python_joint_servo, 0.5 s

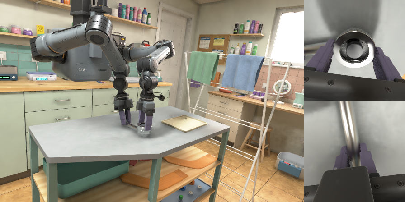R joints 111 -12 -118 117 -66 -11 -139, 343 46 20, 34 -2 -94, -8 -100 0, 24. L joints 104 11 -112 92 -70 12 55, 485 34 54, 0 0 -100, 90 -43 0, 74. Torso joints 605. Base. Camera 1055 -629 380, -62 75 -23, 76 65 10
right.servo_j([1.932, -0.207, -2.051, 2.039, -1.149, -0.187, -2.434])
right.gripper.move(0.024)
left.servo_j([1.807, 0.199, -1.955, 1.605, -1.227, 0.215, 0.954])
left.gripper.move(0.074)
torso.move(0.605)
base.move(0.000, 0.000, 0.000)

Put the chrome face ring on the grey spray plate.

right.servo_j([1.930, -0.207, -2.053, 2.038, -1.147, -0.188, -2.434])
right.gripper.move(0.000)
left.servo_j([1.825, 0.192, -2.002, 1.609, -1.173, 0.234, 0.773])
left.gripper.move(0.064)
torso.move(0.606)
